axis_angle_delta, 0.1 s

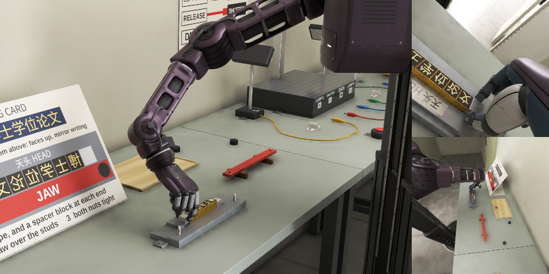R 418 37 839, 0 0 -100, -78 63 0, 5, tips 13 28 104, 13 54 105, 5 37 53, -8 34 48, -18 34 44. Base. Camera 489 1350 1448, -8 -95 -31, -100 8 3

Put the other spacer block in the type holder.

position: 0.1 -0.1 -0.3; rotation: -0.58 -0.78 -0.22 0.1; gripper: 0.0; thumb: 0.1 0.9 -0.3; index: 0.1 -1.2 -0.4; middle: 0.0 0.1 -0.1; ring: 0.0 0.1 -0.1; little: 0.0 0.1 -0.1
base: 0.0 0.0 0.0
